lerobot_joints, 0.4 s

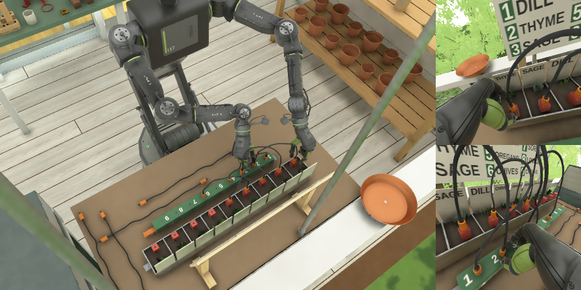R joints 66 0 -87 67 23 -88 136, 606 25 860, 37 24 -90, 55 -83 1, 12, tips 15 28 124, 15 65 125, 7 44 67, -10 41 59, -22 40 54. L joints 90 28 -116 60 80 -28 65, 701 172 905, 9 -35 -93, -98 -20 -2, 13, tips 16 -27 124, 15 -66 125, 7 -43 67, -10 -41 59, -22 -40 54. Torso joints 441. Base. Camera 1141 -536 2206, -43 31 -85, 55 83 3
{"right_j1.pos": 66.3, "right_j2.pos": 0.5, "right_j3.pos": -87.1, "right_j4.pos": 66.7, "right_j5.pos": 22.6, "right_j6.pos": -87.6, "right_j7.pos": 136.0, "right_grip.pos": 12, "right_thumb_x.pos": 15.2, "right_thumb_y.pos": 27.7, "right_thumb_z.pos": 124.0, "right_index_x.pos": 15.1, "right_index_y.pos": 65.4, "right_index_z.pos": 125.4, "right_middle_x.pos": 6.8, "right_middle_y.pos": 43.6, "right_middle_z.pos": 67.2, "right_ring_x.pos": -10.0, "right_ring_y.pos": 41.3, "right_ring_z.pos": 59.5, "right_little_x.pos": -22.0, "right_little_y.pos": 40.1, "right_little_z.pos": 54.3, "left_j1.pos": 89.9, "left_j2.pos": 27.8, "left_j3.pos": -116.0, "left_j4.pos": 60.3, "left_j5.pos": 79.6, "left_j6.pos": -27.8, "left_j7.pos": 65.4, "left_grip.pos": 13, "left_thumb_x.pos": 16.0, "left_thumb_y.pos": -26.6, "left_thumb_z.pos": 123.8, "left_index_x.pos": 15.5, "left_index_y.pos": -65.8, "left_index_z.pos": 125.3, "left_middle_x.pos": 6.9, "left_middle_y.pos": -43.3, "left_middle_z.pos": 67.1, "left_ring_x.pos": -9.9, "left_ring_y.pos": -40.9, "left_ring_z.pos": 59.5, "left_little_x.pos": -21.9, "left_little_y.pos": -40.1, "left_little_z.pos": 53.8, "t1.pos": 441.2, "forward.pos": 0.0, "left.pos": 0.0, "turn_left.pos": 0.0}

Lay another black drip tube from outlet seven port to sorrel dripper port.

{"right_j1.pos": 69.5, "right_j2.pos": 5.8, "right_j3.pos": -86.2, "right_j4.pos": 84.0, "right_j5.pos": 26.3, "right_j6.pos": -100.5, "right_j7.pos": 135.3, "right_grip.pos": 13, "right_thumb_x.pos": 15.3, "right_thumb_y.pos": 27.0, "right_thumb_z.pos": 124.3, "right_index_x.pos": 15.0, "right_index_y.pos": 66.4, "right_index_z.pos": 125.6, "right_middle_x.pos": 5.8, "right_middle_y.pos": 43.7, "right_middle_z.pos": 71.5, "right_ring_x.pos": -9.9, "right_ring_y.pos": 40.5, "right_ring_z.pos": 64.9, "right_little_x.pos": -21.8, "right_little_y.pos": 39.9, "right_little_z.pos": 57.9, "left_j1.pos": 99.7, "left_j2.pos": 37.0, "left_j3.pos": -119.6, "left_j4.pos": 75.4, "left_j5.pos": 76.1, "left_j6.pos": -33.0, "left_j7.pos": 69.4, "left_grip.pos": 13, "left_thumb_x.pos": 14.8, "left_thumb_y.pos": -27.3, "left_thumb_z.pos": 124.4, "left_index_x.pos": 15.3, "left_index_y.pos": -66.1, "left_index_z.pos": 125.2, "left_middle_x.pos": 5.9, "left_middle_y.pos": -43.3, "left_middle_z.pos": 70.1, "left_ring_x.pos": -9.8, "left_ring_y.pos": -40.0, "left_ring_z.pos": 65.0, "left_little_x.pos": -20.9, "left_little_y.pos": -39.3, "left_little_z.pos": 57.6, "t1.pos": 441.8, "forward.pos": 0.0, "left.pos": 0.0, "turn_left.pos": 0.0}
